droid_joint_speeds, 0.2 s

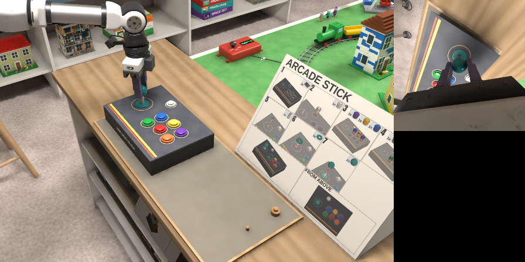R joints -56 108 100 89 72 81 -154, 787 120 115, 0 0 -100, 82 57 0, 33. Torso joints 579. Camera 252 -716 773, 51 57 -64, 74 -67 0

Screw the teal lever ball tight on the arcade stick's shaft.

[0.00, -0.01, -0.02, 0.00, 0.01, 0.01, 0.16, 0.99, 0.000]
